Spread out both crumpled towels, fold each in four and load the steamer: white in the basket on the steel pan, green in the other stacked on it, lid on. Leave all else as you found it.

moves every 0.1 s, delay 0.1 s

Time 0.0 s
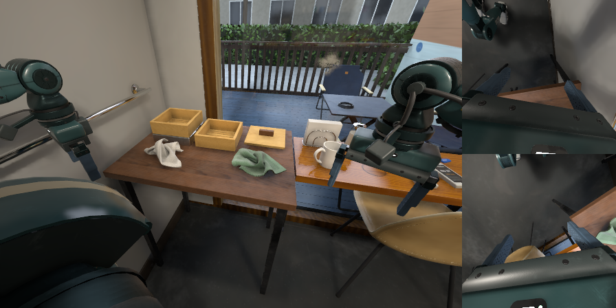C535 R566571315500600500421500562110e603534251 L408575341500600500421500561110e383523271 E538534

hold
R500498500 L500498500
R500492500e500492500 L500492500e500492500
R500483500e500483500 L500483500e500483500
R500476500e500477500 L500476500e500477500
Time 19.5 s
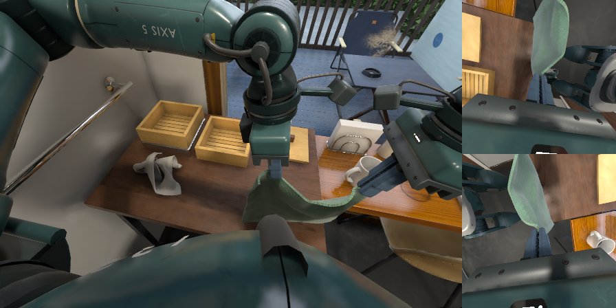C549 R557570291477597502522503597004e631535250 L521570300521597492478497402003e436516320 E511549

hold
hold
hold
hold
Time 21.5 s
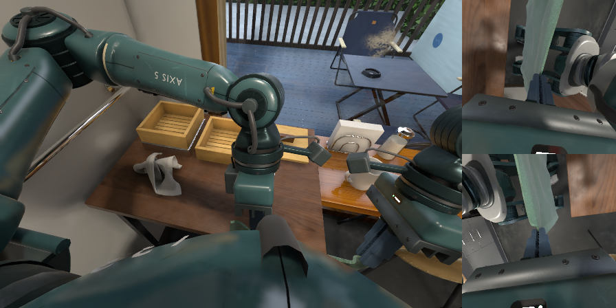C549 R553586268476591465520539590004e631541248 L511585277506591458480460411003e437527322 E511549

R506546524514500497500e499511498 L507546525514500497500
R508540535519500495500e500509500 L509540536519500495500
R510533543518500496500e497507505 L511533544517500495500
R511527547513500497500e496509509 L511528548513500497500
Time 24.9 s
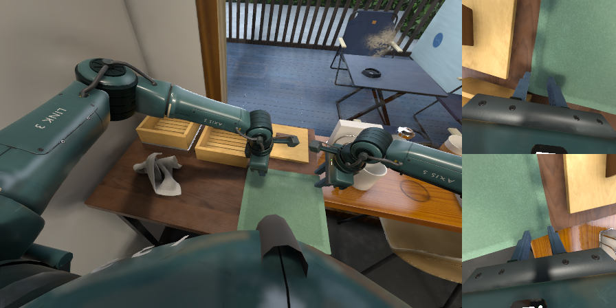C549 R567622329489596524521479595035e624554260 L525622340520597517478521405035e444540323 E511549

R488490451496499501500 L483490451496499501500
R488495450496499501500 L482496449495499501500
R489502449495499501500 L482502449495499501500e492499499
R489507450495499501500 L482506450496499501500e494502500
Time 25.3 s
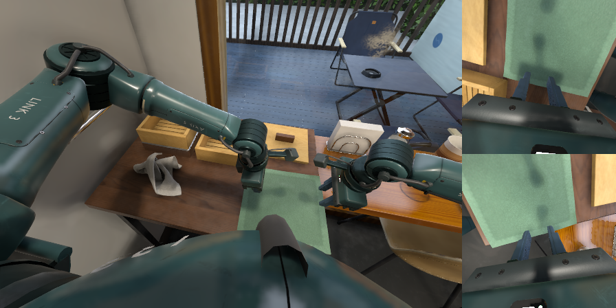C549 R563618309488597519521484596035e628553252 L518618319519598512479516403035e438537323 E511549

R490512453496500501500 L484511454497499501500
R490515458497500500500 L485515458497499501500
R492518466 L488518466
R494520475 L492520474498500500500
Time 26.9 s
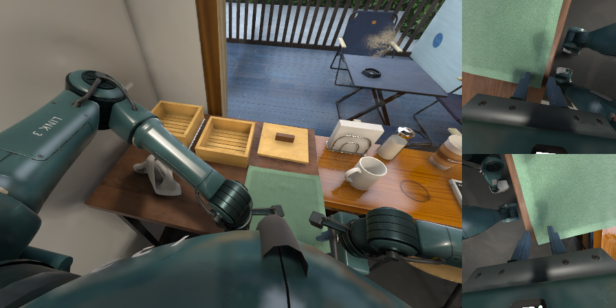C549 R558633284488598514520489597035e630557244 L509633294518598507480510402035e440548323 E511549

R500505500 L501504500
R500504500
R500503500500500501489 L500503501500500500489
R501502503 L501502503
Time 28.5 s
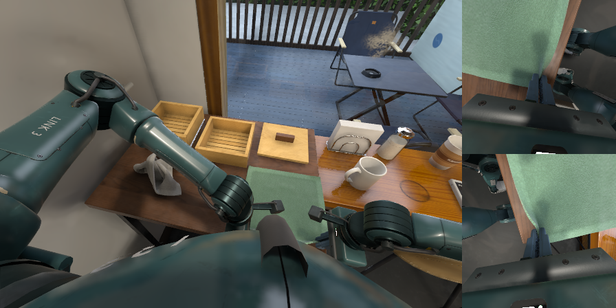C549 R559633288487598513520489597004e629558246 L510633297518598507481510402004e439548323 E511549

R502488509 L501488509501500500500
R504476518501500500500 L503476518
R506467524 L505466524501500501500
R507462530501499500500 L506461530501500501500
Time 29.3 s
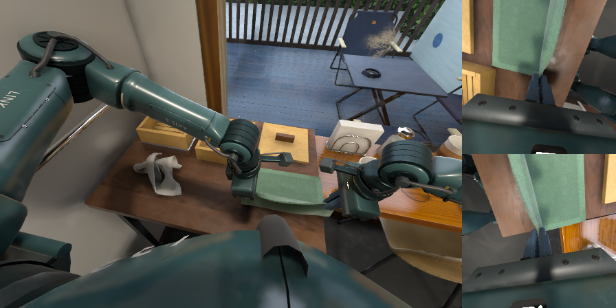C549 R563611310487598516520487597004e629550253 L514611319517598510480513403004e435532323 E511549

R509515545e489504523 L510515545502500499500
R509526541502500499500 L508526541
R508528536 L507529536502499499500
R506532528502500500500 L506531529
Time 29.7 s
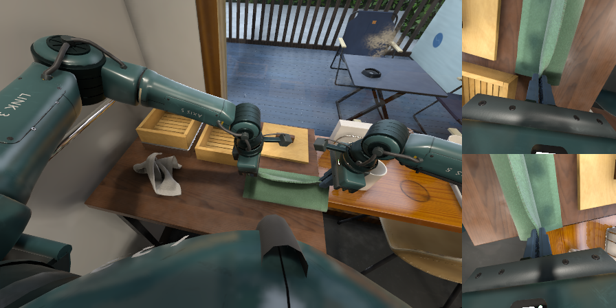C549 R567619327488598518519485597004e624553262 L518619336518598511481515403004e439537323 E511549

R505530523 L505529524502500500500
R504523518 L504523519
R503515515501500499526 L503515514501500499526
R502507509 L502507509
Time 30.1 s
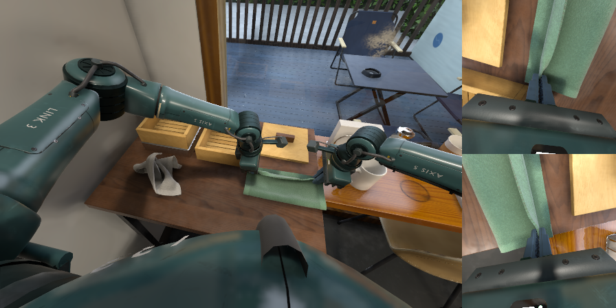C549 R568629335488597519519484597005e619557266 L519629345518597513481516403004e443544323 E511549

R501502504501500500500 L501502503501500500500
hold
L500499500
hold
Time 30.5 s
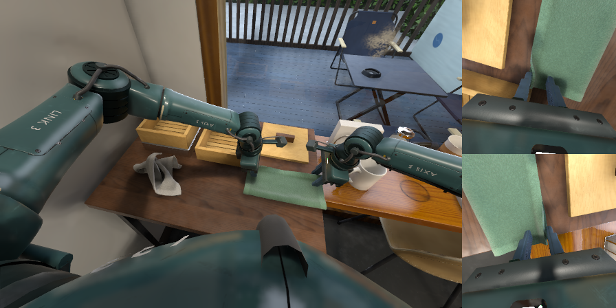C549 R568630336488597519519483597030e619558267 L519629346518597514481517403030e443544323 E511549

hold
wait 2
R501494495500500500504 L500497499500502500508
R503488489499500499500 L499493498500506500500
R506478480498500499500 L498487497500512501500
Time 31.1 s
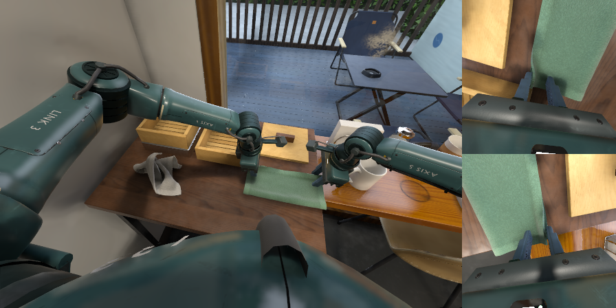C549 R569628335488597519519483597034e621556265 L519629346519597513479517404035e443543323 E511549

R508472471497500499500 L497484496500519502500
R509475466497500498500 L497484495501525503500
R509485464496500498500 L497488495502529503500
R509492466496500498500 L498492495502531503500
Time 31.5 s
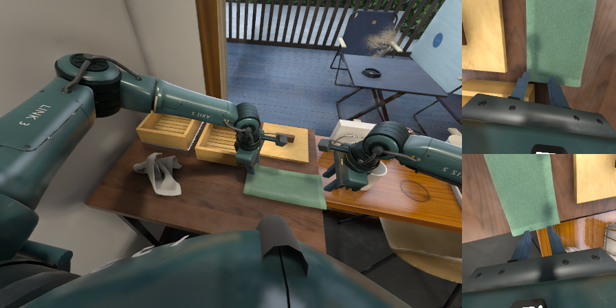C549 R572618323490598516519486597034e627551256 L518622344519598509451517414038e440540323 E511549

R509495468495500497500 L498494495501532502500
R509496468495500497500 L497496495502532502500
R508494469495500498500 L497498496502531502500
R508490470496500498500e507489482 L498500496503531502500
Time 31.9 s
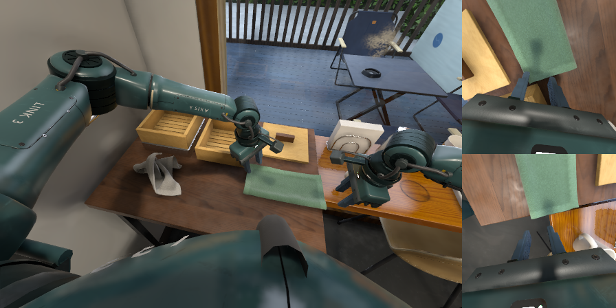C549 R576616309494599510519491598034e631549248 L517620342518598503418517445038e439540323 E511549

R508486471496500497500 L498502496503532501500
R508484471496500497500 L497504496503532501500
R508483471495500498500 L497505496503531501500
R509487468496500498500 L498507495503528501500
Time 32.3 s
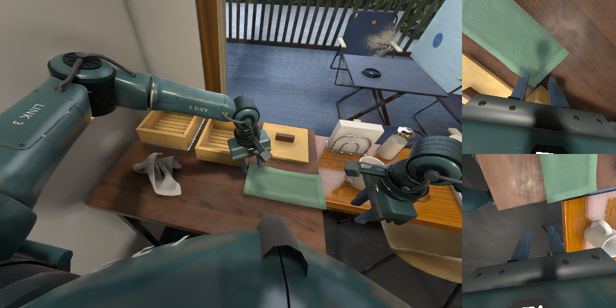C549 R579611298497600505518495598034e633545242 L516621340517599499403517482038e439541323 E511549

R510494466497500498500 L498510495502524500500
R508507469497500499500 L497512496501516500500
R506517476 L497512497501509500500
R504518485 L499510498
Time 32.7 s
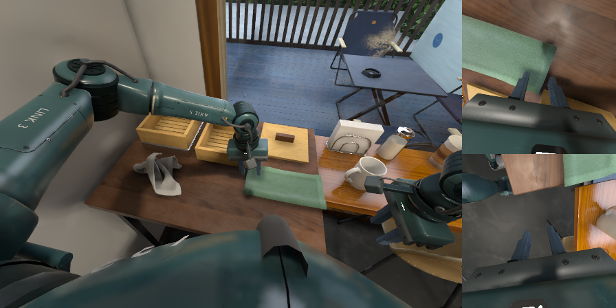C549 R583609285500600501519499598034e635543231 L515625339516599497403516516038e439543323 E511549

R503512491 L500507498
R501506496 L500503500500500500500
hold
hold
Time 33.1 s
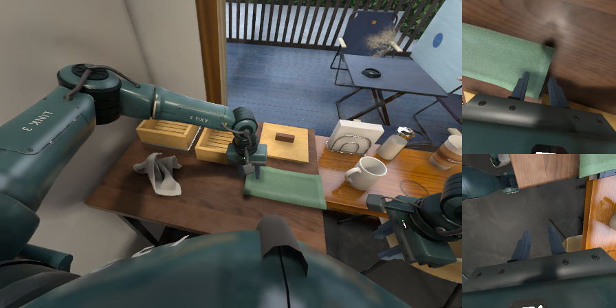C549 R584614281500600500518500598034e635543227 L515628338516599497403516519038e439545323 E511549

hold
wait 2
L499503502
L497508505
L496513505
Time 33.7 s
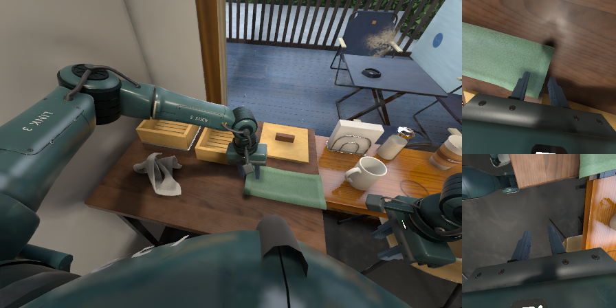C549 R584614281500600500518500598034e635543227 L515628338516599497403516519038e439546323 E511549

L498515503
L500513501
L501507500
L501505500
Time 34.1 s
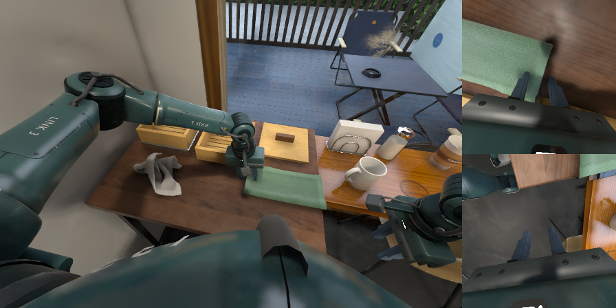C549 R584614281500600500518500598034e635544227 L514633340515599497403516519038e440548323 E511549

hold
L502503500500500500490
L504503499
L506502498500500499484
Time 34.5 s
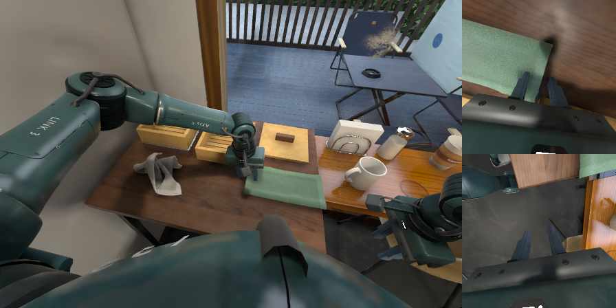C549 R584614281500600500518500598034e635544227 L514633340515599497403515519030e441548323 E511549

L506501498
L505502499500500500490
L506502499
L504502499500500500493
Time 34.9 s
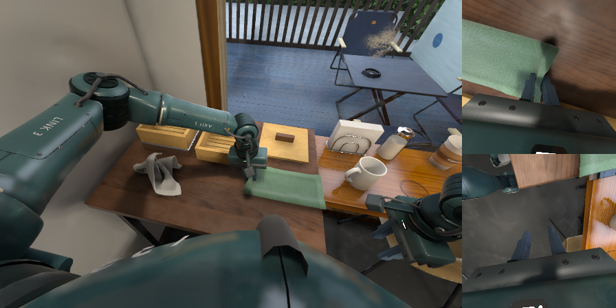C549 R584614281500600500518500598034e635544227 L517633339516599497403516519013e442548323 E511549

L503502499500500500494
L502503499500500500495
L501503499500500500495
L500502499500500500495
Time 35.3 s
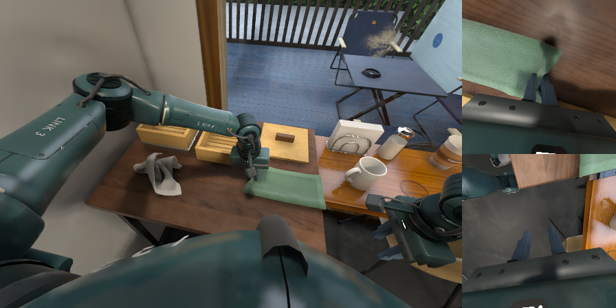C549 R584614281500600500518500598034e635544227 L518633339516599497403516519010e443549323 E511549

L500502499
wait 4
L504496498
L508488497
L517476495
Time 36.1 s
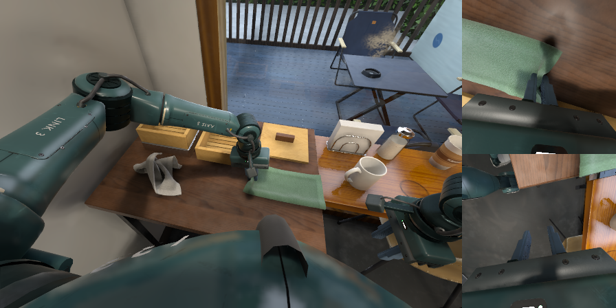C549 R584614281500600500518500598034e635543227 L518632339516599497403516519010e444548323 E511549

L525466494
L532461493499501500500
L536463492
L541471490500501500500
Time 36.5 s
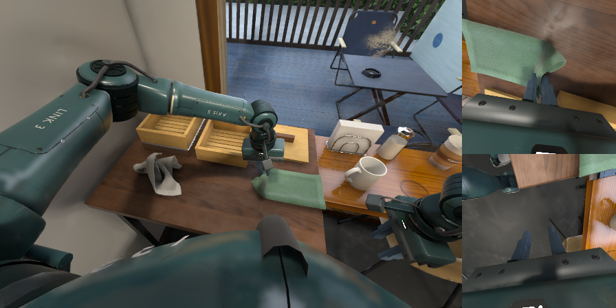C549 R584614281500600500518500598034e635543227 L529618336516599496403516520010e452541323 E511549

L545482489500501499500
L548498488500501499500
L548512488
L545521489
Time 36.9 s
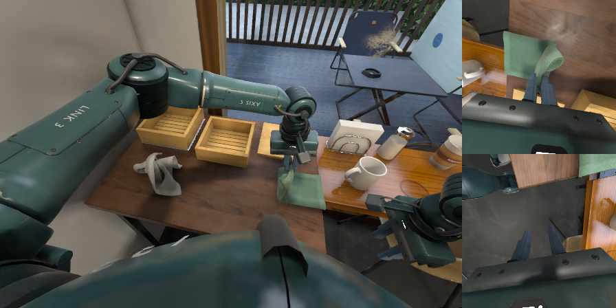C549 R584614281500600500518500598034e635544227 L548613332516599496404517521010e471543319 E511549

L539524491
L532527493
L526527494
L519522495
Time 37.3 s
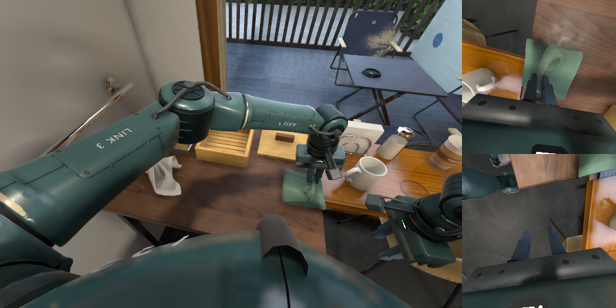C549 R584614281500600500518500598034e635544227 L564623328516599496404517521010e486551310 E511549

L513516497500501499524
L506509499
L502503500
hold
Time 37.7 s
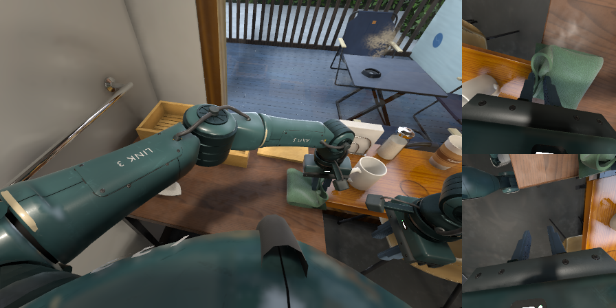C549 R584614281500600500518500598034e635543227 L568629327517598496404517522024e491554307 E511549

hold
hold
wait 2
L499494500
L497485501500500500518
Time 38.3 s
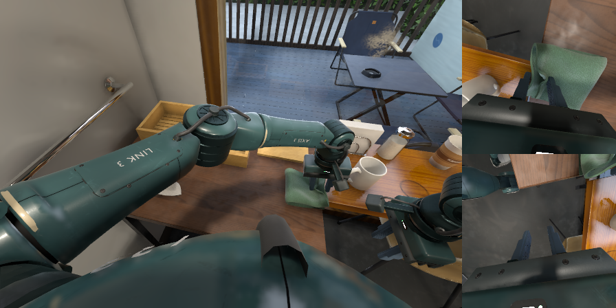C549 R584614281500600500518500598034e635543227 L568628327517598496404517522034e490554307 E511549

L493472502
L487463503501499501500
L477462505
L468470507500500502500
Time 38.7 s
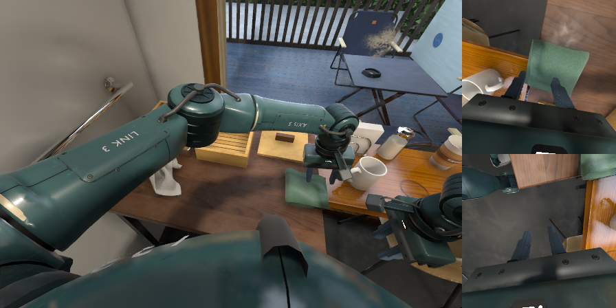C549 R584614281500600500518500598034e635544227 L563614328516599497404517521052e482545314 E511549

R500500500 L461492509500500502500
L462513508500500502500e468496513
L470525506500500502500e478505508
L481526504
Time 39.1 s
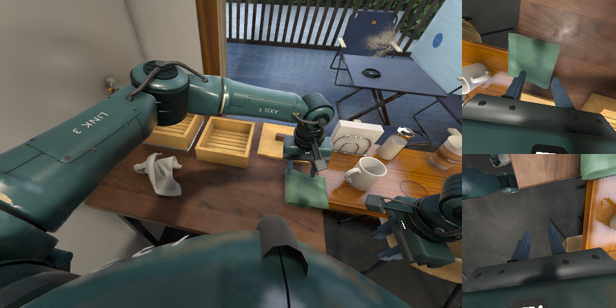C549 R584615281500600500518500598034e635544227 L548617331514599498403514521052e470543319 E511549

L490522501
L496514501
L499507501
hold
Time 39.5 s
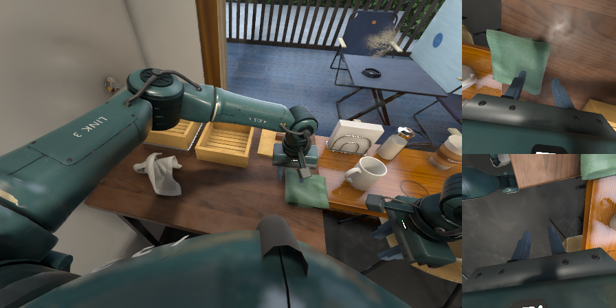C549 R584614281500600500518500598034e635543227 L546623332513599497403514522052e468546320 E511549

L500500500
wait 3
L500505500
L500514501
L501521501
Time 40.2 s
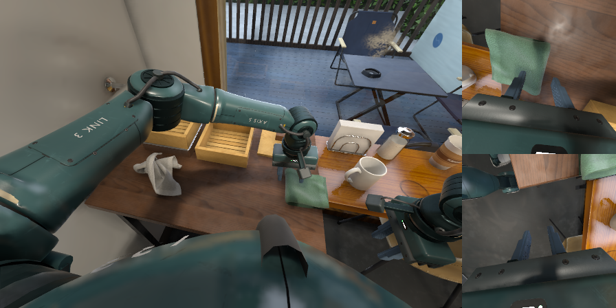C549 R584614281500600500518500598034e635544227 L545623332513599497403514521052e468546320 E511549

L501521501
L501517501
L500512500
L500508500
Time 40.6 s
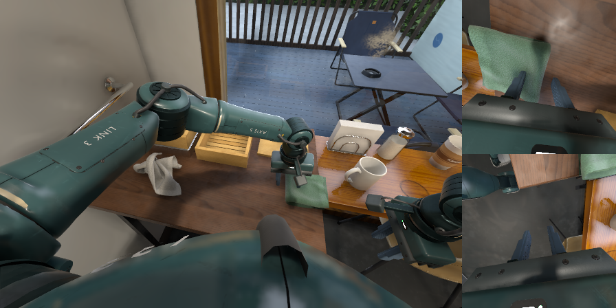C549 R584614281500600500518500598034e635543227 L546632332513599497403514521052e470552318 E511549

L500505500
L500503500
L500502500
L501502500500500501487
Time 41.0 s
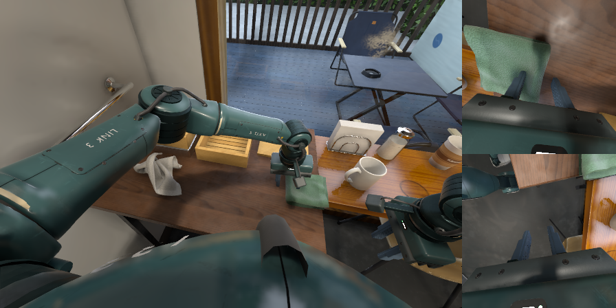C549 R584614281500600500518500598034e635544227 L546632332514599497403514522052e470552318 E511549

L504502499
L506502499500500501478
L506502499
L506503498500500501490
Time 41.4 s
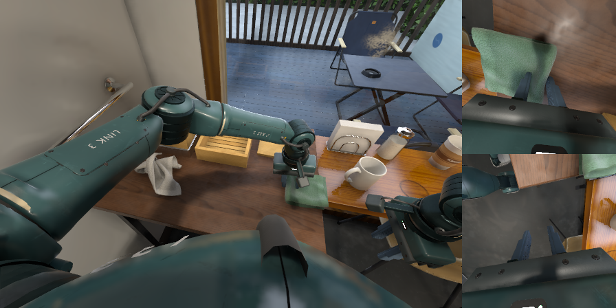C549 R584614281500600500518500598034e635544227 L548632332514599497403514522027e472552317 E511549

L507503498500500501490
L505502499500500501490
L503502499500500501491
L501503499500500500493
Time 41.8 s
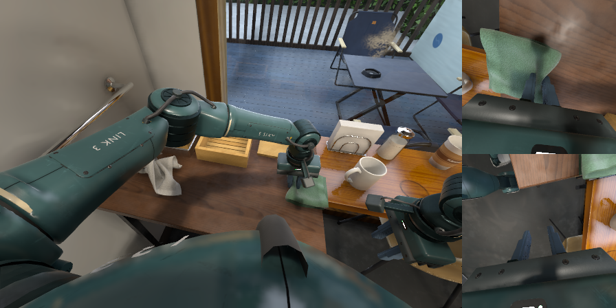C549 R584614281500600500518500598034e635544227 L551632332513599497403514522013e475552316 E511549

L500503499500500500494
L500502500500500500494
L500502500500500501494
hold
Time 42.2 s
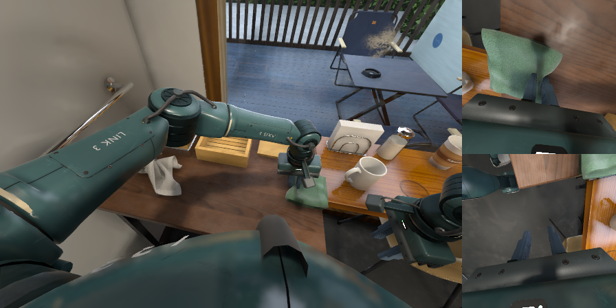C549 R584614281500600500518500598034e635544227 L551632331514599497403514521011e475552316 E511549

L499503500500500500500
hold
hold
L498496501500499501500
